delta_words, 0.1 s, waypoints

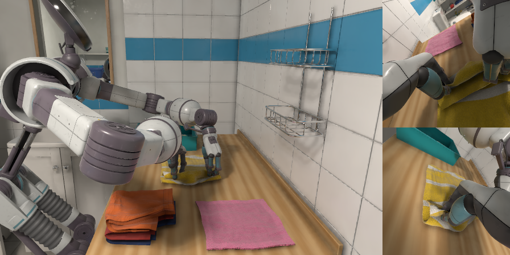R -61 508 1089, 1 100 -1, 35 0 94, 2, tips 22 43 154, 31 64 155, 6 66 154. L 90 509 1114, -1 100 1, -36 -1 93, 3, tips 19 -41 153, 29 -63 155, 6 -67 154. Base. Camera 543, 0 26 96, 100 -1 0

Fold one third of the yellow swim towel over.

R left 1 tipaway 1 open 66t500469500i499545500m500536501 L tipaway 0 open 69t502534500i501457501m500461501 B500500500
